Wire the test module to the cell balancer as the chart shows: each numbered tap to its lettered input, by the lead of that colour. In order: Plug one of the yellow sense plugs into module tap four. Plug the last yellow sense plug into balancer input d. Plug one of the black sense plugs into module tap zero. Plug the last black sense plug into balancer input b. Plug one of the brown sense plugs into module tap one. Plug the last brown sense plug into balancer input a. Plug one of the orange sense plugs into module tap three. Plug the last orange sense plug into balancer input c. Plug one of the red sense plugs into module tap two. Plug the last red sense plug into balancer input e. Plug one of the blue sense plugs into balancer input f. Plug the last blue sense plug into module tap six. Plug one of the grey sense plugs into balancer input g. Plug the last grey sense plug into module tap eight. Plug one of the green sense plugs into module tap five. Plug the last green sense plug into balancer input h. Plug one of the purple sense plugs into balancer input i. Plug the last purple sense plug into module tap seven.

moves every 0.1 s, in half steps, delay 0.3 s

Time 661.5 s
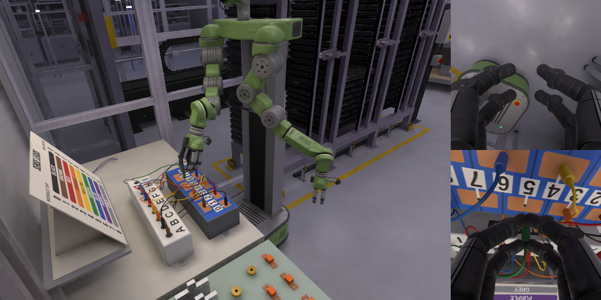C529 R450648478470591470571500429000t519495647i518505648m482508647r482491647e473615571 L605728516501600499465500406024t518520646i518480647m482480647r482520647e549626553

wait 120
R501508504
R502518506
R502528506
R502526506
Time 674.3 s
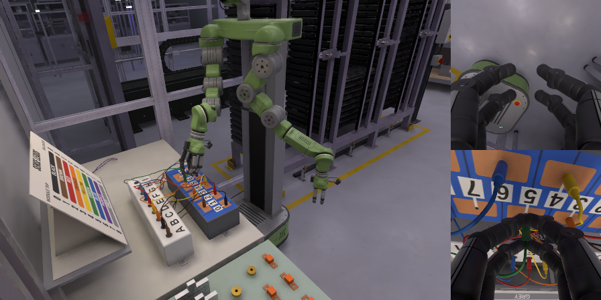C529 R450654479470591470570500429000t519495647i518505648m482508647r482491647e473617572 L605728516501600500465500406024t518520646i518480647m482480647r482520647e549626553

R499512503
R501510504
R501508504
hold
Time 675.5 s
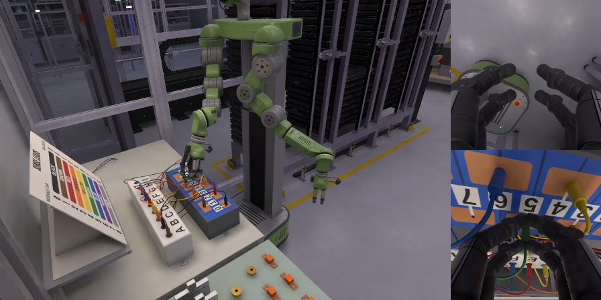C529 R450658479470591470571500429000t519495647i518505648m482507647r482491647e473618573 L605728516501600499465500406024t518520646i518480647m482480647r482520647e549626553

R498518504
R498526504
R498534504
R499540506
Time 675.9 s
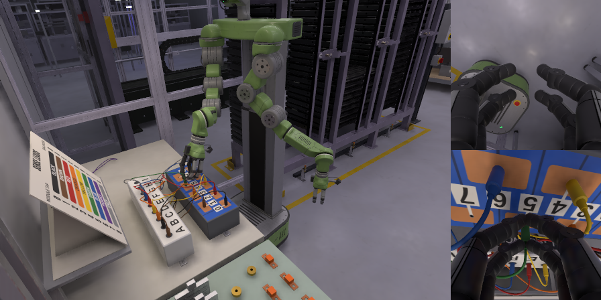C529 R450658478470590469570500429000t519495647i518505648m482507647r482491647e473618573 L605728516501600499465500406024t518520646i518480647m482480647r482520647e549626553

R499540506
hold
hold
hold
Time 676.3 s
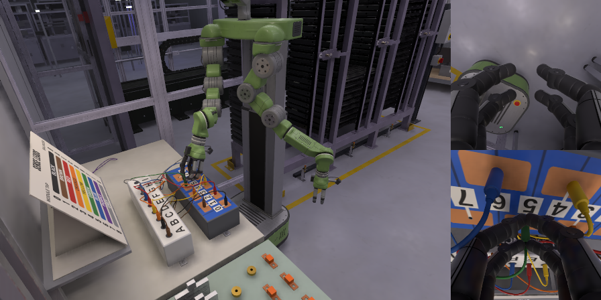C529 R450660479469590468570499429000t519495647i518505648m482507646r482491646e473619573 L605728517500600499465499406024t518520646i518480647m482480647r482520647e549626553

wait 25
R497520502t500516491i500474485m500477488r500525488
R498514504t500508495i500485491m500486493r500516493
R498506504t500496498i500501497m500500498r500501498
R501500504t500498500i500502499m500499500r500501500
R502488506t500493500i500508500m500506500r500495500
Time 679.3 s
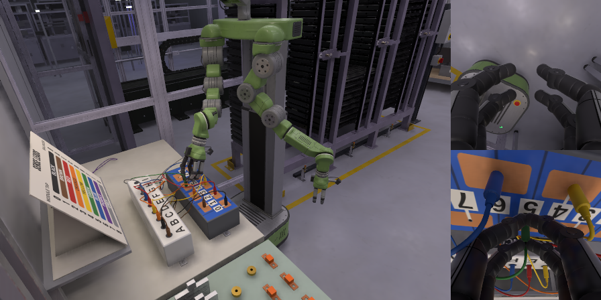C529 R450660478469590468570500429000t519495647i518505648m482507646r482491646e473619573 L605728517500600499465499406024t518520646i518480647m482480647r482520647e549626553

R506472508t500489501i500512501m500512501r500489501
R517446517t500488500i500512500m500514500r500487500
R529426531m500508500r500492500
R533414555505504494500r500498500
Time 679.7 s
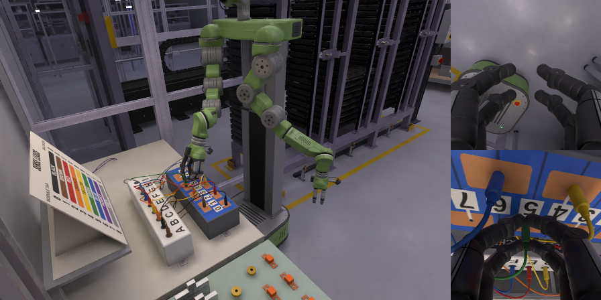C529 R451660479470591470571500429001t519491647i518508646m482510647r482489647e473619573 L604728516501600500465500406024t518520646i518480647m482480647r482520647e549626553

R529414577513508486500i500502500m500499500
R518426592521514478500
R505446599528520471500
R495476598533524463500
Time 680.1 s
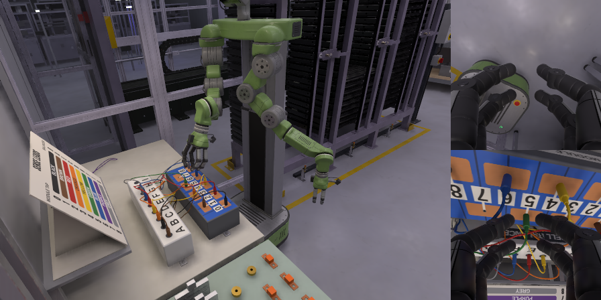C529 R456644487472592472569499428024t519479647i518520646m482521647r482479647e475616576 L605728516501600500465500406024t518520646i518480647m482480647r482520647e549626553

R487504597532526458500
R482532593531526457500
R479548585529524458500
R476560578527524457500
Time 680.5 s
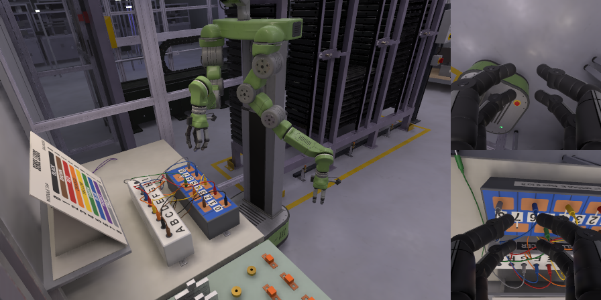C529 R458635505487599489560499420025t519479647i518520646m482520647r482480647e472607581 L605728516501600500465500406024t518520646i518480647m482480647r482520647e549626553

R472564573523522460500e465482534 Le500502500
R472570568519520460500
R471572564515520463500
R468580559513518467500
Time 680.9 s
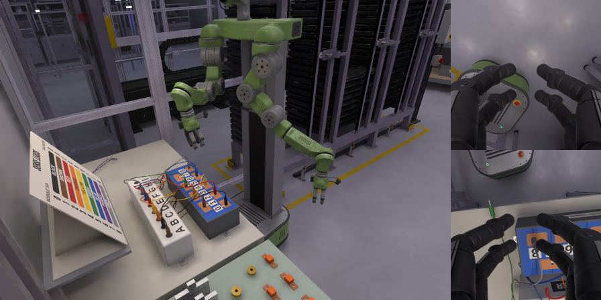C529 R454646524521597509543499410025t519479647i518520646m482520647r482480647e462600592 L605728516501600499465500406024t518520646i518480647m482480647r482520647e549626553

R468582552511514473500
R474586540506510481500
R480582528503506491500
R490562517
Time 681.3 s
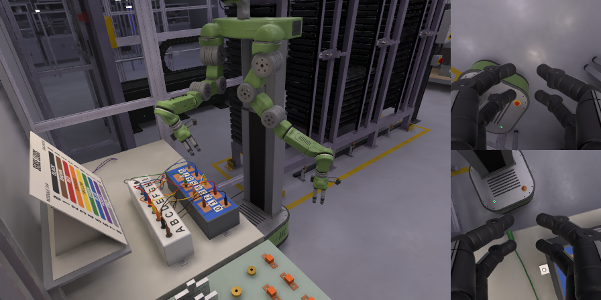C529 R448661537546588515531500405025t519479647i518520646m482520647r482480647e455604596 L605728516501600499465500406024t518520646i518480647m482480647r482520647e549626553

R497540509
R501518504
hold
hold
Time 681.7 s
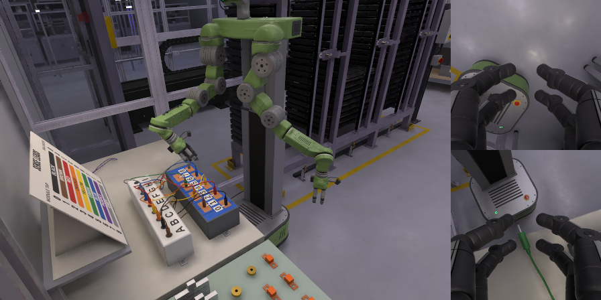C529 R445675541553583515527500404025t519479647i518520646m482520647r482480647e453611596 L604728516501600499465500406024t518520646i518480647m482480647r482520647e549626553

hold
R501510502498500501500
R502520503498500504500
R503528505
